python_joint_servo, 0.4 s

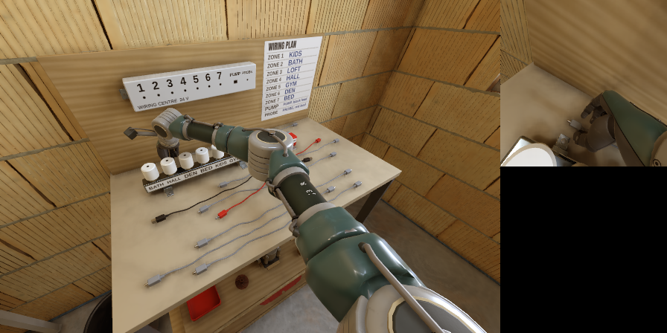R joints 85 21 -86 52 75 -60 42, 750 -74 32, -14 20 -97, 99 -6 -15, 17, tips 14 24 125, 15 69 125, 6 43 75, -10 40 66, -21 39 60. Torso joints 652. Base. Head -33 41. Camera 126 -48 501, 63 -41 -66, -54 -84 0
arm.servo_j([1.480, 0.364, -1.496, 0.911, 1.304, -1.051, 0.726])
arm.gripper.move(0.017)
arm.move_thumb(0.014, 0.024, 0.125)
arm.move_index(0.015, 0.069, 0.125)
arm.move_middle(0.006, 0.043, 0.075)
arm.move_ring(-0.010, 0.040, 0.066)
arm.move_little(-0.021, 0.039, 0.060)
torso.move(0.652)
base.move(0.000, 0.000, 0.000)
head.move(-0.574, 0.710)

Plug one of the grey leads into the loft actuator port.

arm.servo_j([1.467, 0.367, -1.498, 0.918, 1.293, -1.039, 0.734])
arm.move_thumb(0.014, 0.025, 0.125)
arm.move_index(0.015, 0.069, 0.126)
arm.move_ring(-0.010, 0.040, 0.067)
head.move(-0.572, 0.710)
